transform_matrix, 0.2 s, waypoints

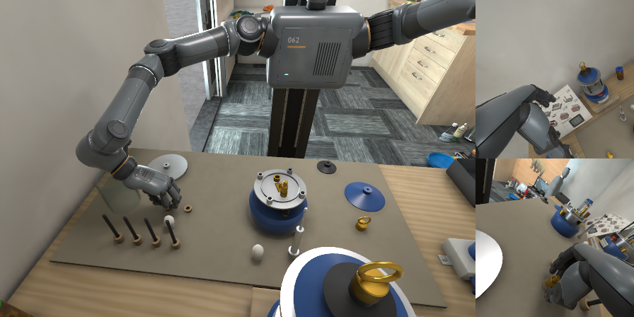R 560 -421 43, 1 3 -100, 7 100 3, 27, tips 17 25 123, 26 69 125, 6 69 125, -13 41 66. L 611 120 500, -1 0 -100, -100 0 1, 96, tips 17 13 122, 29 -106 123, 6 -107 125, -18 -107 121. Base. Camera 952 -176 562, -75 -7 -66, -8 100 -2
right matrix: -0.998 0.068 0.009 0.560 0.068 0.997 0.034 -0.421 -0.007 0.034 -0.999 0.043; gripper: 0.027; thumb: 0.017 0.025 0.123; index: 0.026 0.069 0.125; middle: 0.006 0.069 0.125; ring: -0.013 0.041 0.066
left matrix: -0.001 -1.000 -0.007 0.611 -1.000 0.001 0.002 0.120 -0.002 0.007 -1.000 0.500; gripper: 0.096; thumb: 0.017 0.013 0.122; index: 0.029 -0.106 0.123; middle: 0.006 -0.107 0.125; ring: -0.018 -0.107 0.121
base: 0.000 0.000 0.000

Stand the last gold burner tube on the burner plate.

right matrix: -0.998 0.069 0.010 0.559 0.069 0.997 0.033 -0.421 -0.008 0.034 -0.999 0.043; thumb: 0.017 0.025 0.124; index: 0.026 0.068 0.124; middle: 0.006 0.068 0.124
left matrix: -0.001 -1.000 -0.007 0.610 -1.000 0.001 0.001 0.120 -0.001 0.007 -1.000 0.500
